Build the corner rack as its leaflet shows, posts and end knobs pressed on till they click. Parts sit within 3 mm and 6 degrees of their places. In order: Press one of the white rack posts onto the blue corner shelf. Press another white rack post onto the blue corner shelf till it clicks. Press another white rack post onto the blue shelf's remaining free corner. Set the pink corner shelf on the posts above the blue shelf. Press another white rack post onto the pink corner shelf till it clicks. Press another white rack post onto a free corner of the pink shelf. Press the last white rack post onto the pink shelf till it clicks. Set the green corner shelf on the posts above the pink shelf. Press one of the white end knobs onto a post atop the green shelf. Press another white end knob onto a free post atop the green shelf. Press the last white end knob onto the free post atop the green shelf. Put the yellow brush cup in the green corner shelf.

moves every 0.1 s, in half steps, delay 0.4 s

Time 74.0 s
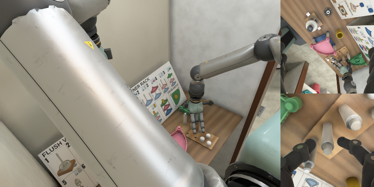C540 R554709428500600500507500400027t500475644i523600632m500519646r477600632e610593407 L458595377500600500490500600126t500576645i523426647m500426647r477426647e468514300

Rt500508500
Rt500505500m500495500
Rt500505500m500495500
Rm500498500
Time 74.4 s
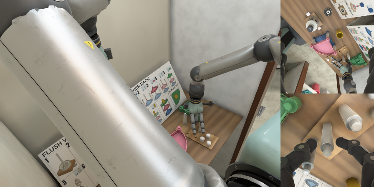C540 R554709428500600500507500400028t500475645i523601630m500521646r477601630e610593407 L458595377500600500490500600126t500576645i523426647m500426647r477426647e468514300

Rt500512496i500497502m500481492r500497502
Rt500523489i500494505m500466480r500494505
R501496496t500527486i500494505m500461475r500494505
R501482496t500524488i500494505m500465479r500494505
